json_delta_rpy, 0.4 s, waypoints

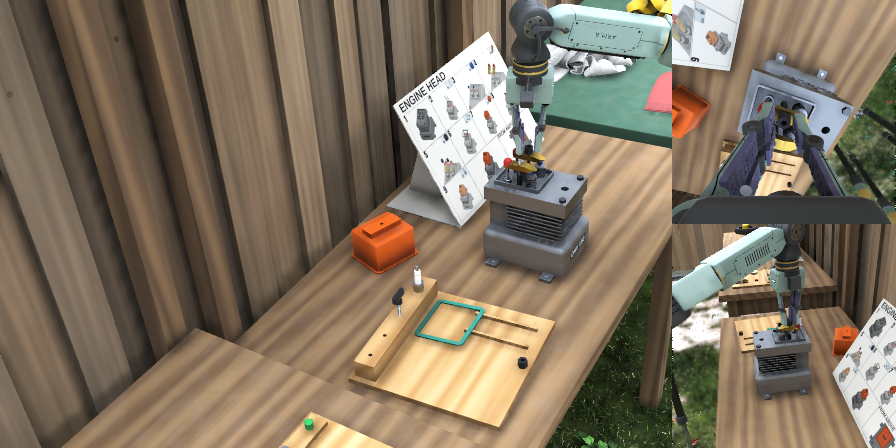R 663 35 238, 0 0 -100, -73 -68 0, 20. Base. Camera -440 1065 1088, 73 -39 -56, -53 -84 -11

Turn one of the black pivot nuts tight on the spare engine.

{"arm": {"position": {"x": -1.6, "y": -0.6, "z": 0.6}, "rotation": {"roll": 0.0, "pitch": -0.1, "yaw": 49.5}}}
